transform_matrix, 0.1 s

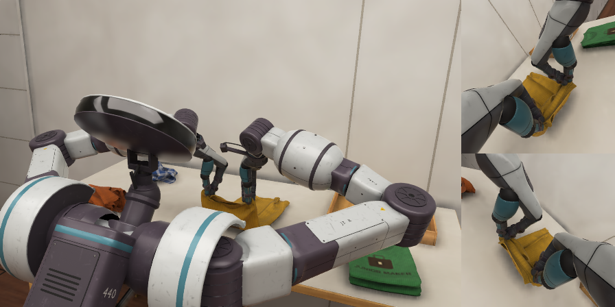R 678 -56 947, -10 -4 -99, 92 37 -11, 0, tips 20 51 153, 31 61 155, 6 68 154. L 678 79 948, -10 6 -99, -89 45 11, 0, tips 20 -48 154, 29 -60 154, 5 -63 154. Base. Camera -501 -500 1487, 88 38 -30, 40 -91 3
right matrix: -0.368 0.925 -0.100 0.678 0.930 0.365 -0.044 -0.056 -0.004 -0.109 -0.994 0.947; gripper: 0.000; thumb: 0.020 0.051 0.153; index: 0.031 0.061 0.155; middle: 0.006 0.068 0.154
left matrix: -0.454 -0.885 -0.099 0.678 -0.891 0.451 0.056 0.079 -0.005 0.113 -0.994 0.948; gripper: 0.000; thumb: 0.020 -0.048 0.154; index: 0.029 -0.060 0.154; middle: 0.005 -0.063 0.154
base: 0.000 0.000 0.000

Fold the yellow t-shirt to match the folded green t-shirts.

right matrix: -0.368 0.922 -0.122 0.705 0.930 0.364 -0.054 -0.058 -0.005 -0.134 -0.991 0.960; thumb: 0.023 0.071 0.146; index: 0.029 0.049 0.150; middle: 0.006 0.063 0.152
left matrix: -0.453 -0.884 -0.117 0.705 -0.892 0.447 0.071 0.077 -0.010 0.137 -0.991 0.961; thumb: 0.024 -0.069 0.146; index: 0.029 -0.048 0.149; middle: 0.006 -0.057 0.151
